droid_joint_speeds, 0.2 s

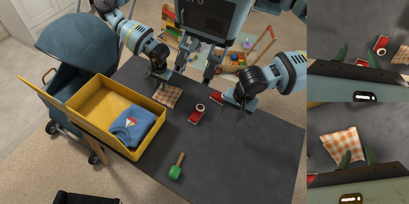R joints 89 22 -106 103 65 -71 88, 380 -53 45, 0 4 -100, 0 -100 -4, 43. L joints 100 60 -101 113 -103 74 55, 426 304 142, 1 0 -100, 0 -100 0, 58. Torso joints 459. Base. Camera 927 246 806, -48 -30 -82, -53 85 0

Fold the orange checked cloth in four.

[-0.06, -0.03, -0.04, -0.08, -0.05, 0.06, -0.09, 0.60, 0.00, 0.00, 0.00, 0.00, 0.00, 0.00, 0.00, 0.47, 0.000, 0.000, 0.000, 0.00]
